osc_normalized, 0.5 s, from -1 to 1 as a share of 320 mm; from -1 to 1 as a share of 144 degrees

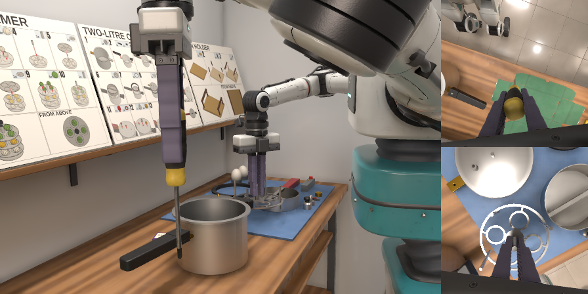R 381 -283 101, 0 0 -100, -79 -62 0, 11. L 382 330 328, 0 0 -100, -26 97 0, 29. Base. Camera 194 789 412, 26 -95 -16, -97 -26 -3

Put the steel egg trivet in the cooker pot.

[0.027, 0.103, 0.249, -0.002, -0.001, -0.169, 0.99, 0.000, 0.000, 0.000, 0.000, 0.000, 0.000, 1.00, 0.000, 0.000, 0.000]
